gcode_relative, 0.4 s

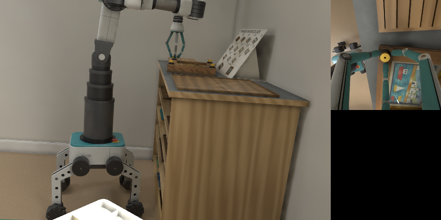R 454 196 868, 0 0 -100, 74 -67 0, 32, tips 0 -22 200, 20 11 199, -20 11 200. Base. Camera -66 -1784 1016, 23 94 -23, 97 -22 8

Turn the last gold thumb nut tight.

G91 G1 X-0.6 Y1.1 Z0.3 A0.0 B-0.1 C49.2 S32.4
